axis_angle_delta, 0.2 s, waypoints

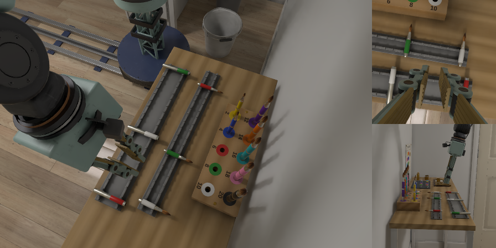R 819 431 925, -1 23 -97, 100 -1 -1, 22. Camera 882 596 1427, -36 -15 -92, -37 93 -1

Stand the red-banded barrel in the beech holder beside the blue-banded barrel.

position: 3.3 -1.4 -1.3; rotation: -1.00 -0.04 0.00 11.0
